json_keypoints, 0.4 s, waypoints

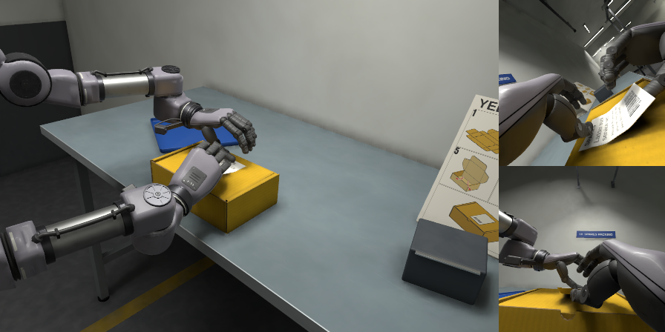R 574 -14 916, 63 70 -34, 57 -12 81, 33, tips 15 22 124, 23 70 125, 5 70 125, -13 70 122, -33 71 109. L 671 -6 908, 29 -63 -72, -28 66 -70, 37, tips 16 -24 123, 23 -76 125, 5 -76 125, -13 -76 122, -34 -76 110. Base. Camera 193 -694 1317, 53 71 -47, 81 -58 4
{"right": {"points": [498.4, -97.3, 957.6, 558.8, -10.7, 894.8, 589.1, -16.9, 937.7], "thumb": [15.2, 22.1, 124.2], "index": [22.6, 70.1, 125.2], "middle": [5.0, 70.0, 125.2], "ring": [-12.9, 70.3, 121.8], "little": [-33.1, 70.9, 109.3]}, "left": {"points": [635.3, 69.9, 993.5, 662.8, 12.7, 887.8, 678.5, -24.7, 927.3], "thumb": [15.7, -24.0, 123.5], "index": [23.1, -75.6, 125.4], "middle": [5.0, -75.5, 125.3], "ring": [-13.3, -75.8, 121.8], "little": [-34.1, -75.7, 109.6]}, "base": [0.0, 0.0, 0.000]}

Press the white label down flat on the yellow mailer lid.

{"right": {"points": [498.1, -98.0, 957.5, 558.4, -11.3, 894.8, 588.4, -17.3, 937.2], "thumb": [15.2, 23.1, 124.2], "index": [22.5, 70.2, 125.1], "middle": [5.0, 69.3, 125.2], "ring": [-12.6, 70.2, 121.7], "little": [-32.9, 71.1, 109.3]}, "left": {"points": [632.5, 76.5, 1002.4, 658.2, 23.4, 892.4, 677.5, -22.3, 940.7], "thumb": [14.4, -10.8, 124.8], "index": [23.0, -75.8, 125.2], "middle": [5.0, -75.3, 125.0], "ring": [-13.7, -75.6, 121.8], "little": [-34.2, -75.5, 109.6]}}
